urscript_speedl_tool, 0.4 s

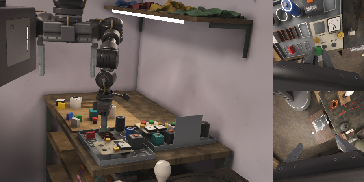R -158 180 849, 0 100 0, 99 0 17, 110. L -100 514 1359, -1 100 1, -3 1 -100, 25. Camera 628, 2 25 97, 100 -7 0

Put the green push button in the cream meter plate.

speedl(in_tool([-0.001, 0.000, 0.000, 0.00, 0.00, 0.00]), a=5) # right
rq_move(0) # right
speedl(in_tool([-0.008, 0.054, 0.049, -0.02, 0.00, 0.14]), a=5) # left
rq_move(221) # left
